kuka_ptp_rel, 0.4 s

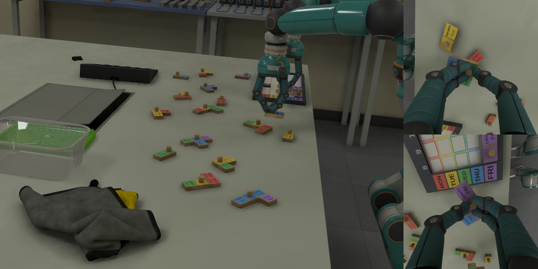R joints 121 41 -77 91 95 -89 -94, 512 -1 78, 0 0 -100, -99 16 0, 2, tips 0 -10 145, 12 10 147, -12 8 147. L joints 129 75 -100 93 -75 78 56, 564 272 80, 0 1 -100, 97 23 0, 2, tips 0 10 146, 12 -8 147, -12 -10 147. Torso joints 332. Base. Camera 615 1740 539, 9 -93 -36, -99 -12 7

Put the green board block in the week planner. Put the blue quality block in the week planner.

R: PTP_REL {A1 -3.34, A2 18.58, A3 1.21, A4 15.94, A5 1.52, A6 0.80, A7 5.96}
R: GRIP(0.0)
L: PTP_REL {A1 3.38, A2 -12.11, A3 1.53, A4 1.92, A5 1.24, A6 -0.26, A7 14.40}
L: GRIP(0.0)
